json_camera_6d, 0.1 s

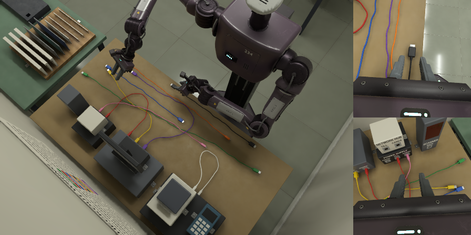R -309 -214 1428, -52 63 58, -57 -76 31, 29. L 16 -178 1579, -49 -10 86, 62 -73 27, 32. Base. Camera 1475, -1 -36 -93
{"right": {"position": [-0.309, -0.214, 1.428], "rotation": [-0.631, 0.170, -0.757, -0.572, -0.761, 0.306], "gripper": 0.029}, "left": {"position": [0.016, -0.178, 1.579], "rotation": [-0.608, -0.672, -0.423, 0.622, -0.734, 0.273], "gripper": 0.032}, "base": [0.000, 0.000, 0.000]}

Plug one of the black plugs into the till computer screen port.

{"right": {"position": [-0.310, -0.214, 1.428], "rotation": [-0.631, 0.169, -0.757, -0.572, -0.760, 0.307], "gripper": 0.029}, "left": {"position": [-0.002, -0.183, 1.606], "rotation": [-0.613, -0.667, -0.424, 0.615, -0.740, 0.274], "gripper": 0.032}, "base": [0.000, 0.000, 0.000]}
